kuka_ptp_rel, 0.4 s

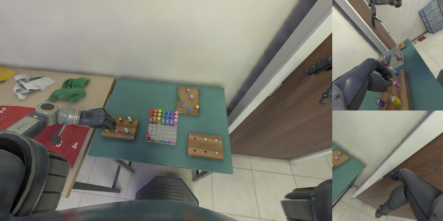R joints 82 74 -55 101 72 -90 8, 452 -419 1211, 0 0 -100, 100 0 0, 96, tips 15 -12 123, 21 106 124, 4 106 125, -13 107 122, -28 104 102. L joints 96 66 -115 83 -46 68 72, 343 288 949, 10 -40 -91, -23 88 -41, 0, tips 16 -40 124, 24 -57 126, 6 -53 124, -10 -43 56, -22 -42 50. Torso joints 710. Base. Head 7 59. Camera 100 8 1555, 51 6 -86, 12 -99 0

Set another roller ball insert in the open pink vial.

L: PTP_REL {A1 -5.76, A2 9.79, A3 -3.95, A4 11.49, A5 -9.75, A6 -14.41, A7 15.65}
